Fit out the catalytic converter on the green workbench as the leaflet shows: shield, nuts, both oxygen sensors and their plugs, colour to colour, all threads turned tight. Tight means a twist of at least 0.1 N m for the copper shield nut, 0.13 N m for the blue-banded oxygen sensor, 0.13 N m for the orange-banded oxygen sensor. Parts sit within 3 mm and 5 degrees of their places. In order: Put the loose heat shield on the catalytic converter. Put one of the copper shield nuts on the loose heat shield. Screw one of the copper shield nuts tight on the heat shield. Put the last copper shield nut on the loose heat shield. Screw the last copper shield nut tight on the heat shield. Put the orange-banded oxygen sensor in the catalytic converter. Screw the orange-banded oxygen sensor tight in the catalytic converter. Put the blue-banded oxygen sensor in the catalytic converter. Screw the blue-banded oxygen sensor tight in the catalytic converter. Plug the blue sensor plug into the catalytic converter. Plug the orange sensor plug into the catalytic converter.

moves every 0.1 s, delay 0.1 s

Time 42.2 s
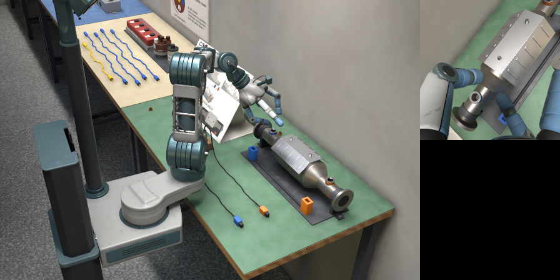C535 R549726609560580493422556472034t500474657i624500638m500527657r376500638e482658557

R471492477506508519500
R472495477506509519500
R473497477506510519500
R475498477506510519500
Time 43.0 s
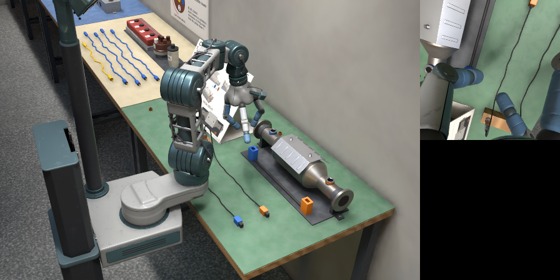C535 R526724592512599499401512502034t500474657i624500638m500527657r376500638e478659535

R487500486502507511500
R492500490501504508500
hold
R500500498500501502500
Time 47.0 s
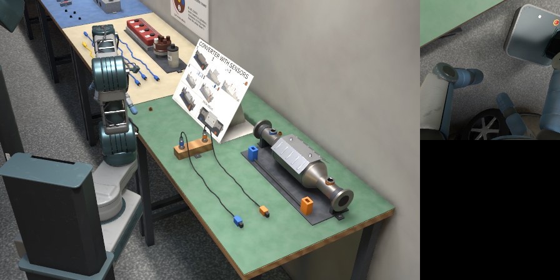C535 R408724628500600500434500425034t500474657i624500638m500527657r376500638e426659558

R501500500 B504500504
B513500500
R501500501 B528500499
B542500499
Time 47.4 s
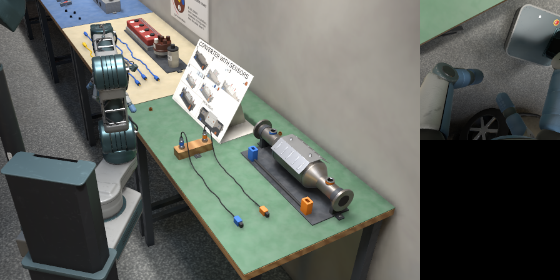C535 R409724634500600500434500424034t500474657i624500638m500527657r376500638e427659565

B548500499
B545500499
B535500500
B521500500
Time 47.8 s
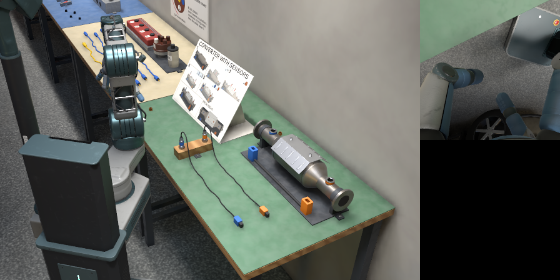C535 R413725653500600500434500425034t500474657i624500638m500527657r376500638e431659583

B507500498
B501500491
B501500481
B503500469
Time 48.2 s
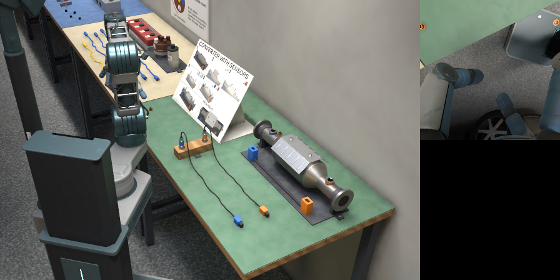C535 R416724655500600500432500426034t500474657i624500638m500527657r376500638e433659585

B504500460
R501500499 B505500451
B506500444
R501500500 B507500437
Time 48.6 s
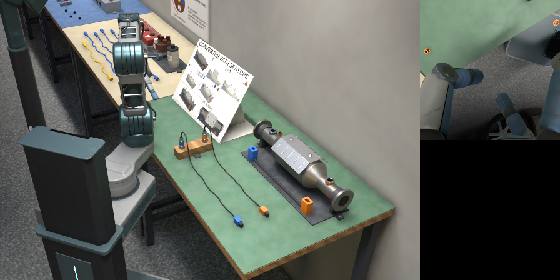C535 R433724655500600500423500437034t500474657i624500638m500527657r376500638e439659583

B507500431
R501499500 B507500426
B508499423
R501500500 B509499421
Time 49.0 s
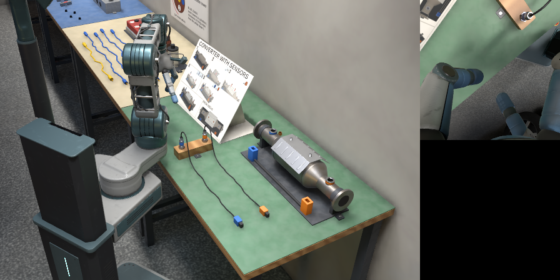C535 R458724652500600500411500455034t500474657i624500638m500527657r376500638e448659580

B509499420
B508499420
B508499422
B508499426
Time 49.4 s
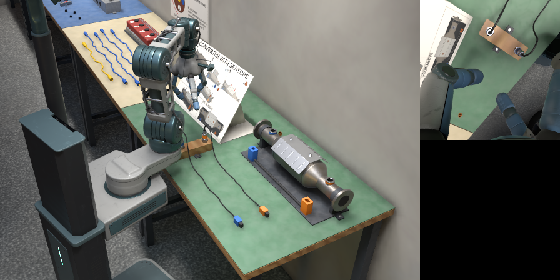C535 R484724641500600500402500478034t500474657i624500638m500527657r376500638e457659574

B507499431
B507499436
B506500443
B505500451
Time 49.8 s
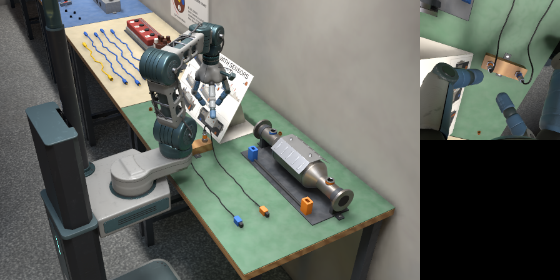C535 R503724628500600500400500498034t500474657i624500638m500527657r376500638e463659568

R499500500 B504500460
B504500469
R499500501 B503500479
B501500489
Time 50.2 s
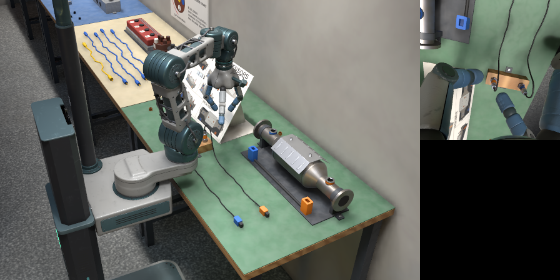C535 R511724621500600500400500508034t500474657i624500638m500527657r376500638e465659565

hold
hold
hold
R496500504t500501500m500499500 B500500500
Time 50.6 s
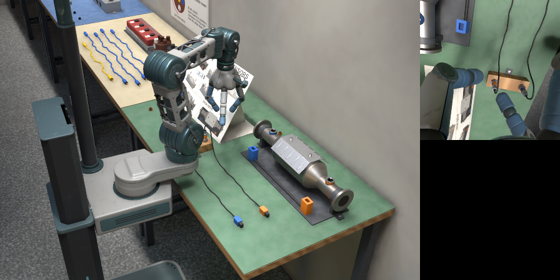C535 R511724620500600500400500508034t500474657i624500638m500527657r376500638e465659564

R491501509t500503499i498500501m500495498r503500503
R484503518t500501500i500500499m500499500r500500501
R478506525500501500500t500503499i499500501m500496499r502500502
R471510532t500499501i501500499m500502501r499500499
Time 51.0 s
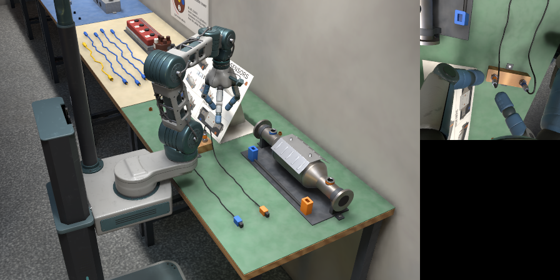C535 R505726627500600500400500509030t500475657i623500638m500524657r377500639e465659567

R466513536500501500500t500502499i499500501m500497499r501500500
R464515538t500499501i501500499m500501501r499500499
R465516539501501500500r499500499
R465518538501502500500i501500499
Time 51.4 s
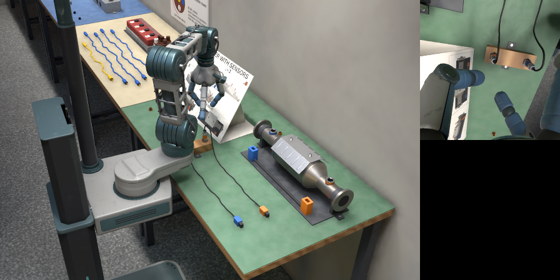C535 R491732643501600500401501510030t500475658i624500638m500524657r377500639e466658576

R465518538
R465518538500501501500
R465518538501501501500
R465519538501501500500
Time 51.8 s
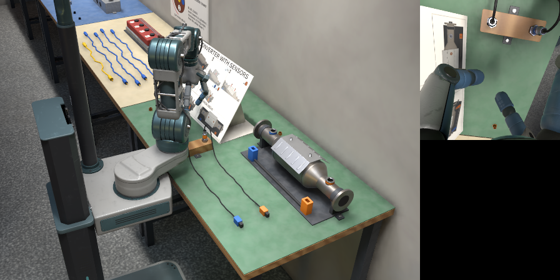C535 R476740659500600499401500513031t500475658i624500638m500525658r376500638e464657590

R465518538501501500500
R465519538
R466519538501502501500
R466519538
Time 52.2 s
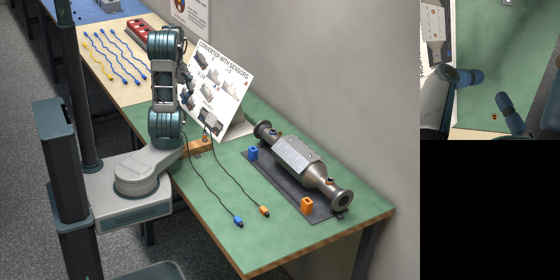C535 R461748675500600499401500515031t500475658i624500638m500525658r376500638e460658608

R466519539501501500500
R465520538501501500500
R465520538
R466520538501501500500
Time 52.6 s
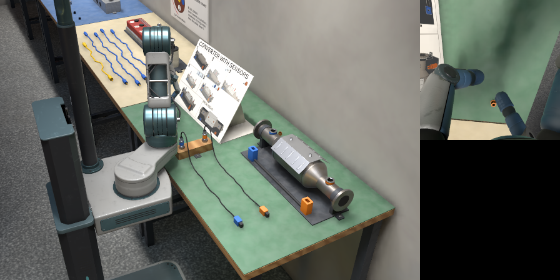C535 R447756691500600499401500516031t500475658i624500638m500525658r376500638e452663625

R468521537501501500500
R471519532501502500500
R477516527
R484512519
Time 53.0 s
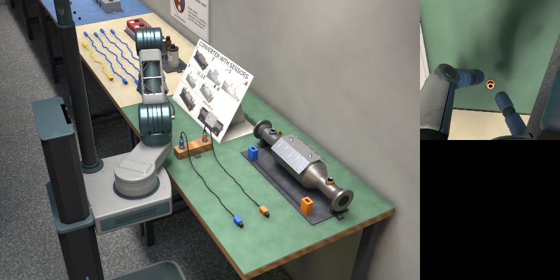C535 R434764705500600499402500518031t500475658i624500638m500525658r376500638e444671640

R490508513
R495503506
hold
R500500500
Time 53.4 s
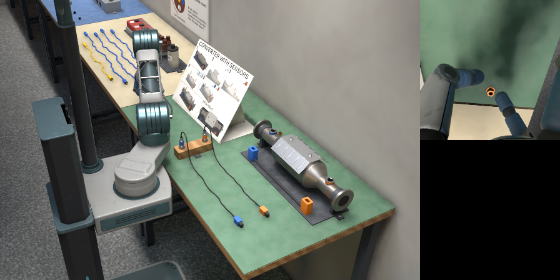C535 R431766708500600500402500519031t500475658i624500638m500525658r376500638e442673643

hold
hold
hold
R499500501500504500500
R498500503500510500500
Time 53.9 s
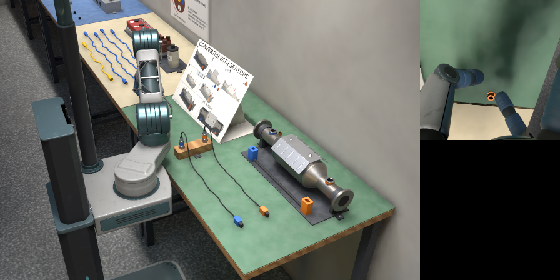C535 R431766709500600500402500520031t500475658i624500638m500525658r376500638e442673643

R496500505500518500500
R495499507500525500500
R493499509500532500500
R491500511500537500500
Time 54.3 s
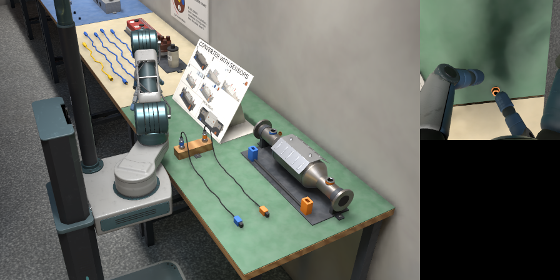C535 R429766711500600500415500553031t500475658i624500638m500525658r376500638e440675645

R490500512500540500500
R491500512500540500500
R492500510500535500500
R494500508501529500500
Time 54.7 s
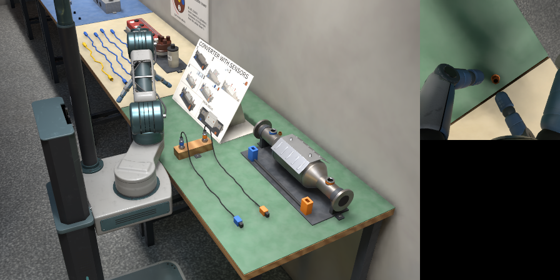C535 R425766716500600499456500590031t500475658i624500638m500525658r376500638e435678649

R495500506501521500500
R497499504500513500500
R498499502500506500500
hold
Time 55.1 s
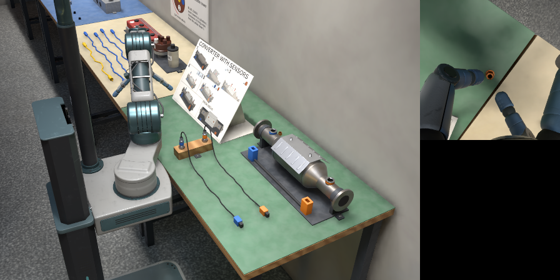C535 R424766718500600500477500597031t500475658i624500638m500525658r376500638e434679650

hold
R501505500500497500500t500502499m500499499
R501510500500494500500t500505498i498500502m500494498r502500502
R501516500500492500500t500501500i501500500m500499500r499500500
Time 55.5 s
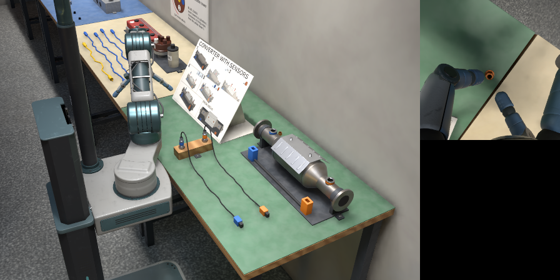C535 R424768718500600500473500596027t500477657i624500638m500523657r376500638e434679651

R501518500500492500500t500502499i499500501m500496499r501500501
R501517500500494500500t500505498i495500504m500493497r504500504
R500513500t500500501i500500499m500501501r500500499
R500509500i502500498
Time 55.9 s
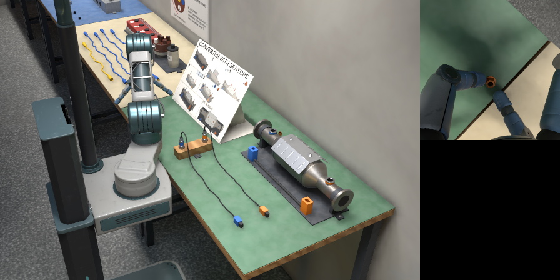C535 R424775718500600500465500594018t500481656i620500641m500518655r379500641e434682653

R500505500
Rt500499500i502500499
Rt500499500
Rt500505500m500495500
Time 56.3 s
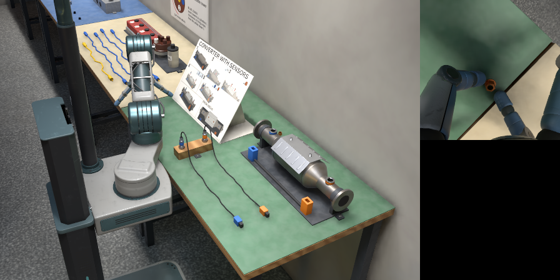C535 R424776719500600500465500594025t500478657i624500638m500522657r376500638e434682653

Rt500505500
Rt500505500m500495500
R500501500t500505500m500495500
Rt500505500m500495500
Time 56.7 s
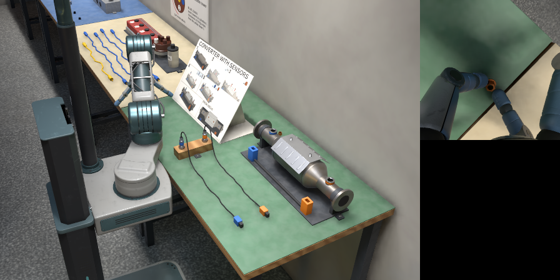C535 R424776719500600500465500594014t500484658i624500638m500517657r376500638e434682653

Rt500505500m500495500
Rt500501500m500499500
Rt500503498i499500501m500495497r501500500
Rt500506496i496500503m500490494r503500503
Rt500508495i493500506m500487493r507500506
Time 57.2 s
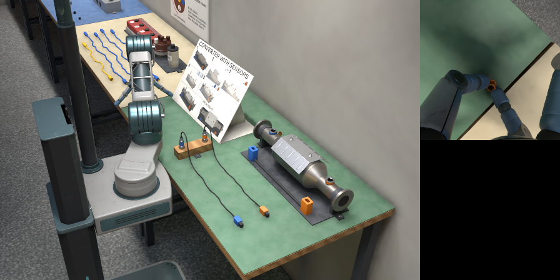C535 R424776719500600500465500594010t500486658i624500638m500515658r377500639e434682653

Rm500488494
Ri493500505r507500505
Rt500507497i493500505r507500505
Ri493500505r507500505
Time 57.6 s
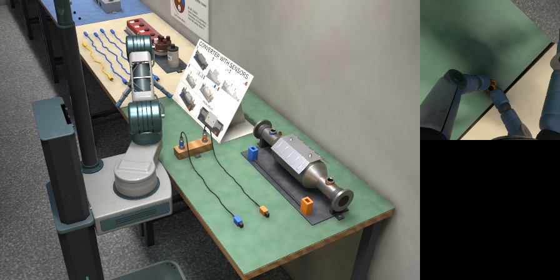C535 R424776719500600500465500594008t500487657i616500645m500514657r384500645e434682653

Ri493500505r507500505
Ri493500505r507500505
R500499499i493500504r507500504
R500497499i493500504r507500504
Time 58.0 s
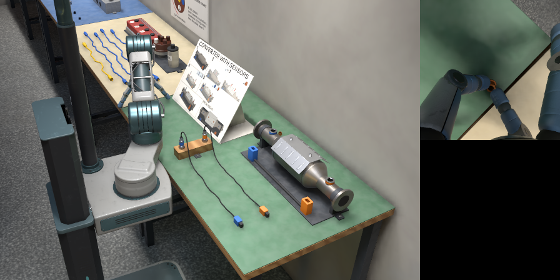C535 R424776719500600500465500594008t500487657i608500651m500514657r392500651e434682653

R500491496500499500500
R500484491i494500503r506500503
R503477483500498500500
R508471474500496500500i495500502r504500502
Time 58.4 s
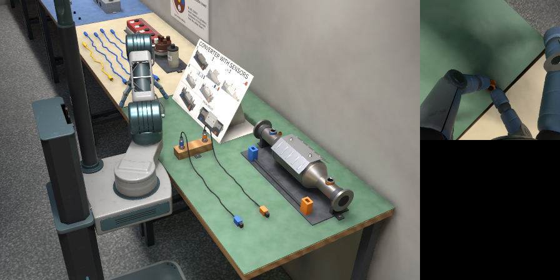C535 R424772716500600500464500593008t500487657i601500654m500514657r399500654e435677649

R515470467500494500500e510470466
R523472462500493500500
R529475459499493500500
R534479458499493500500
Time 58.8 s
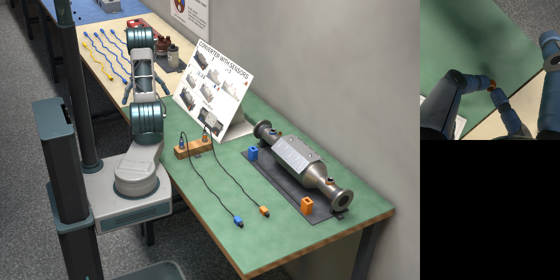C535 R431760702500600501456499590008t500487657i597500656m500514657r402500656e441665633

R536482458499492500500
R537485458499492500500
R539486458498493500500
R541488459498493500500
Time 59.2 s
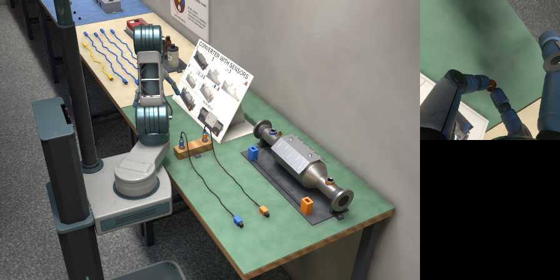C535 R446753684500600501447499585008t500487657i597500656m500514657r402500656e450659615

R541489460499492500500
R541490460499492500500
R542490460499492500500
R542491461499493500500
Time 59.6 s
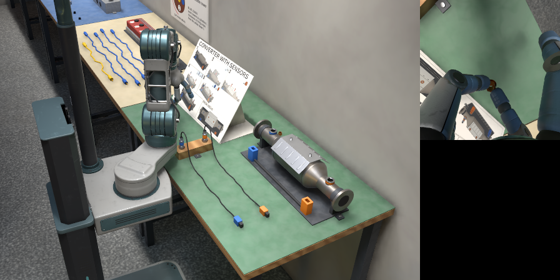C535 R463748667500600501438499578008t500487657i597500656m500514657r402500656e458657597

R543491462499493500500
R543492462499492500500
R543493462499492499500
R543493462499493499500
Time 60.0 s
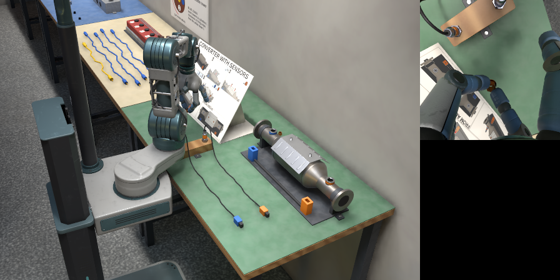C535 R481745651499600500429499571008t500487657i597500656m500514657r402500656e463658583

R543493463500493500500
R544494463500493500500
R544494463499493499500
R544494464499493499500
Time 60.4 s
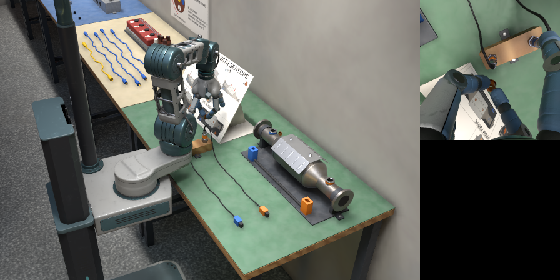C535 R499742635499600501422499563008t500487657i597500656m500514657r402500656e465658573

R545495464499492500500e507499491
R546496464500492500500
R545496465500493499500
R545495465500493499500
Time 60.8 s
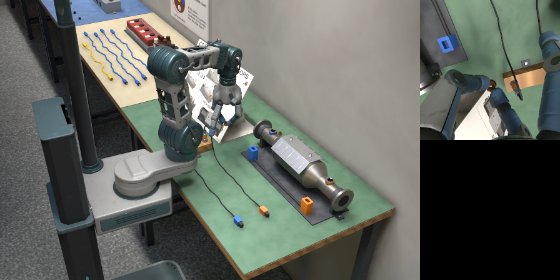C535 R518740620499600500415499553008t500487657i597500656m500514657r402500656e470658569

R546496466500493499500
R546497466499493499500
R547496467499493499500
R547496468500493499500
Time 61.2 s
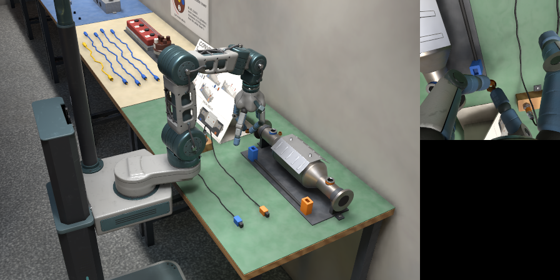C535 R537738605499600500410499544008t500487657i597500656m500514657r402500656e479657568

R548497468500492499500
R548498469500492499500
R549498471500493499500
R550498474500493499500
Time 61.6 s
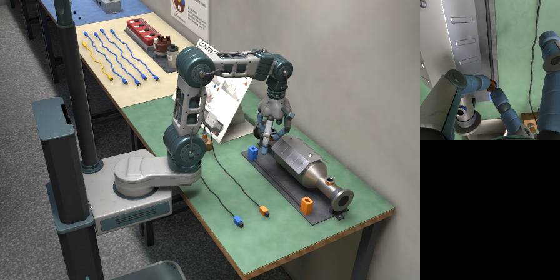C535 R557737592499600500406499533008t500487657i597500656m500514657r402500656e493659567

R548499478500493499500
R544500484500494499500
R535500490500496499500
R524500496500497499500
